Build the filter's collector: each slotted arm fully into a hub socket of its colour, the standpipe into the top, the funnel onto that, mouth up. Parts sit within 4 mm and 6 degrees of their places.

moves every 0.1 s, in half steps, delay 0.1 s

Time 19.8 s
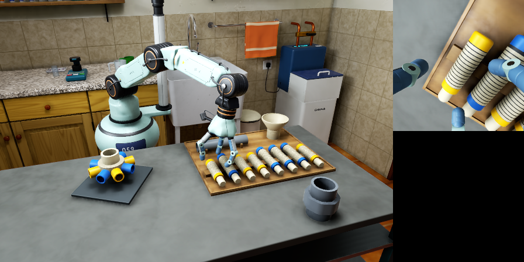C526 R518627459481598494594520527080t500452647i541524647m458524647e469556524

B501534500
B501536501
B501537501
B501538500
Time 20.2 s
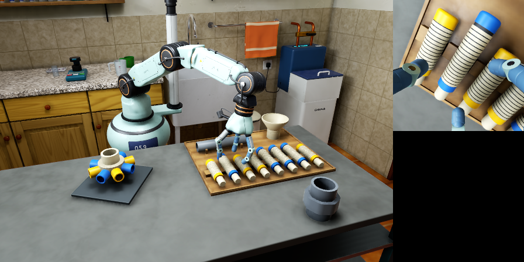C526 R534627464481598494594520527080t500452647i541524647m458524647e484556528

B501538500
B501538501
B501539501
B501539501
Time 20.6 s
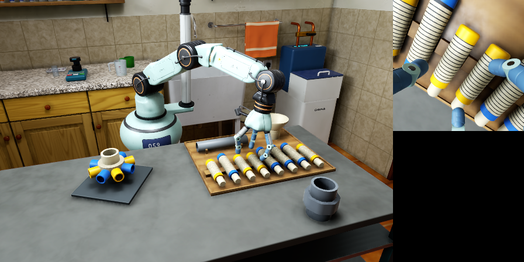C526 R550627469481598494594520527080t500452647i541524647m458524647e501556533

B501539501
B501540501
B501538500
B501537500
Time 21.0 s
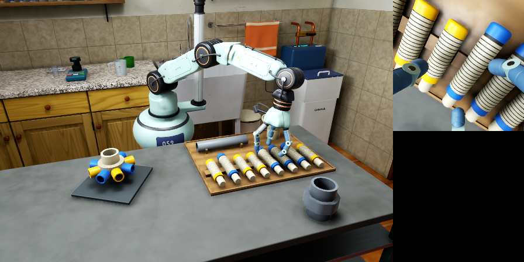C526 R568627474481598494594520527080t500452647i541524647m458524647e518556538

B501536501
B501536501
B500535500
B500534500
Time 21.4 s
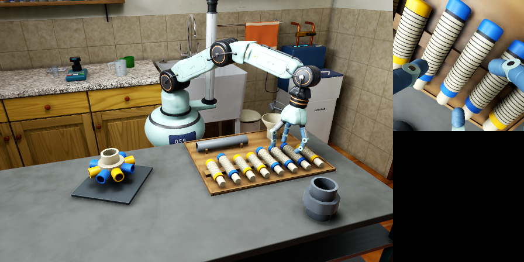C526 R583627479481598494594520528080t500452647i541524647m458524647e533556543

B501532501
B501530501
B501528500
B501526500
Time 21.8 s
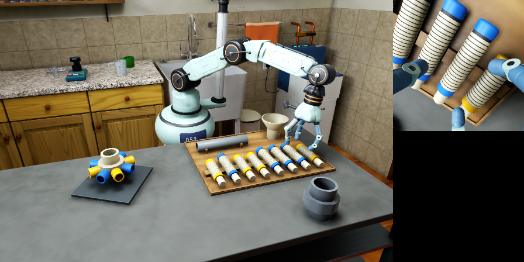C526 R596627483481598494594520528080t500452647i541524647m458524647e546556547

B501524501
B500522501
B500519500
B500517500
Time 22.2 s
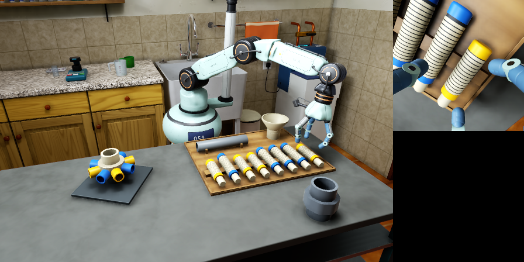C526 R606627486481598494594520528080t500452647i541524647m458524647e555556550

B500514500
B501512500
B501509500
B500506500
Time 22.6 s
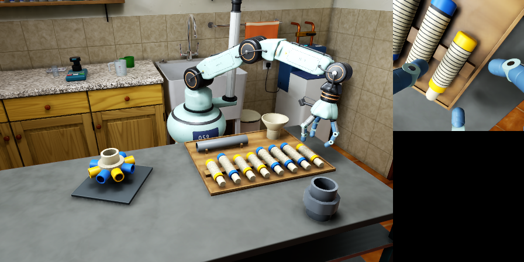C526 R611627488481598494594520528080t500452647i541524647m458524647e561556552

B500504500
hold
hold
hold
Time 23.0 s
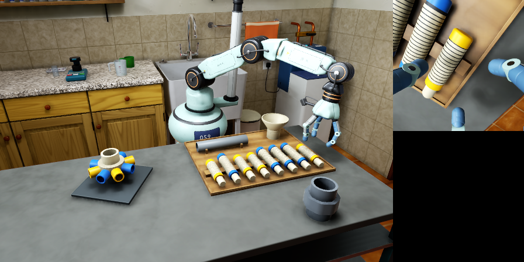C526 R611627488481598494594520528080t500452647i541524647m458524647e562556552

hold
hold
R499502498t500502500i498499500m502499500
R496504495t500509500i493496500m507496500
R492508491500502500500t500509499i489493498m511494498
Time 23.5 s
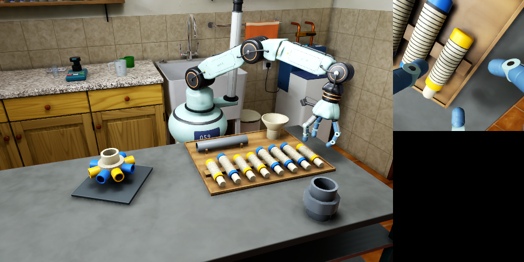C526 R611627487481598494594520528076t500455647i540523647m460523647e561556552

R488510488t500504500i497498500m503498500
R491508489500502500500t500505500i496497500m504498500
R495506493500502500500t500506499i493496499m507496499
Rt500519495i476486492m524486492
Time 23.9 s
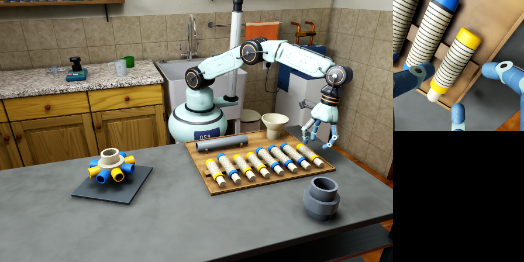C526 R609629485481598494594520526054t500464646i530517646m469518646e561557550

Rt500505499i494497499m505497499
Rt500496502i505503502m495503502
Rt500491503
hold
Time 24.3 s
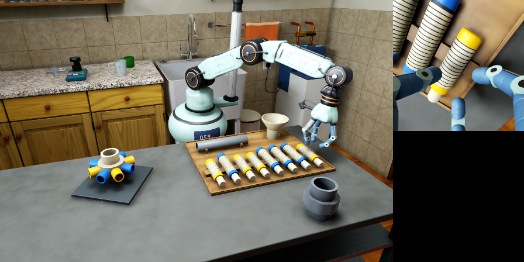C526 R609629485481598494594520526051t500465646i528516646m471517646e561557550

R498506501
R496516500
R494526501
R494534501
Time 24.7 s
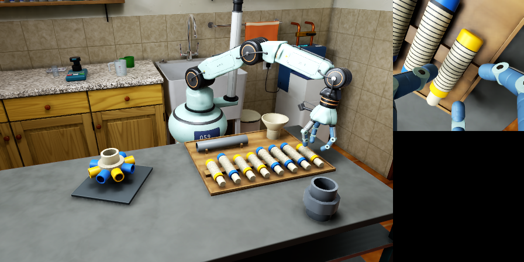C526 R608633485481598494594520526056t500464647i531518647m469518646e560557550

R493536499
R495534498
R495526498
R497516499
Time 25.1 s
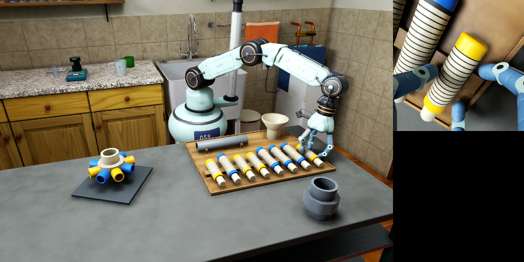C526 R607640485481598494594520526056t500464647i531518647m469518646e560558549

hold
R500502500
hold
hold
R498500501499500503500t500506500i495497500m505497500
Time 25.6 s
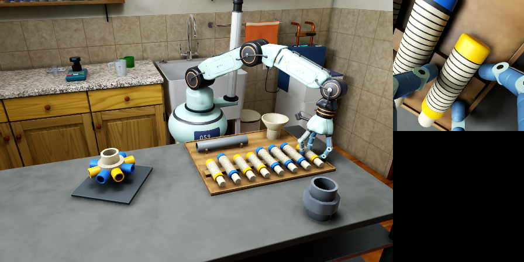C526 R607640485481598494594520526056t500464647i531518647m469518646e560559549

R498502501498500505500t500512500i490494500m510494500
R500502500499500507500t500512500i489494500m510494500
Rt500501499i498499499m502499499
R500504500500500504500t500505497i492495496m507495496
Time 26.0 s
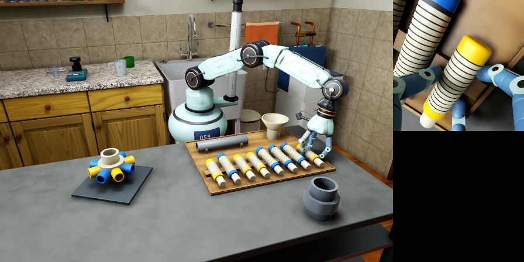C526 R607640485477597493594524526046t500470648i526516648m473516648e562560549

R500502500t500511495i486491493m513492494
R500488500499500503500t500513495i485490493m515491493
R496468500t500514495i484490493m515491494
R478436501m513490494
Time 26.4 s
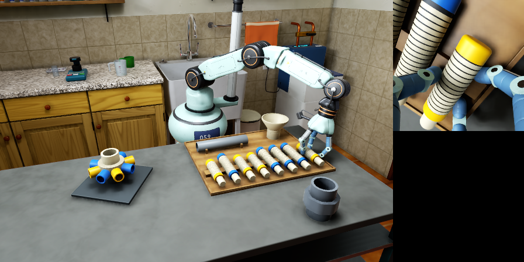C526 R606636485475597493593526526039t500470646i522515645m478515645e562560550

R456410500500498500500t500514496i488491495m511490496
R425404503501496497500i488491494m512491495
R398418506501496497500
R378446506502496499500
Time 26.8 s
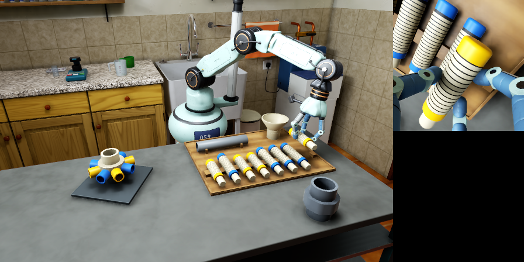C526 R587617485477597492593524528039t500470647i521515645m478515645e550541555

R373478505502494499500
R372494506502494499500
R370498507502496499500
R372500506501496497500
